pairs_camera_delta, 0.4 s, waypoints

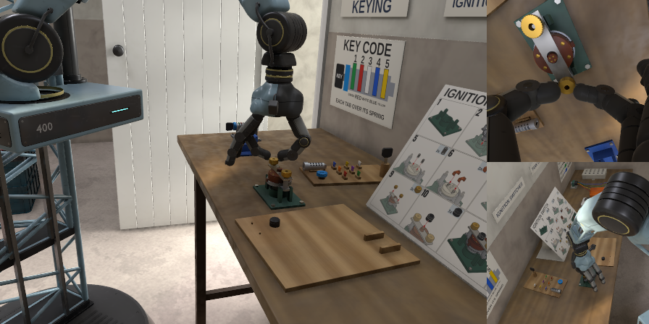R 69 -8 929, -4 94 33, -97 -11 20, 14, tips 0 -21 158, 30 95 176, 0 17 160, -30 95 176. Camera 376, 3 -94 -33

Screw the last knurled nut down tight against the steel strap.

position x=-1 y=+0 z=-2 rotation rx=+0.8 ry=-27.6 rz=-9.6 grip=+9 thumb thumb_x=+0 thumb_y=-3 thumb_z=+0 index index_x=+0 index_y=+11 index_z=-6 middle middle_x=+0 middle_y=+5 middle_z=+0 ring ring_x=+0 ring_y=+12 ring_z=-6
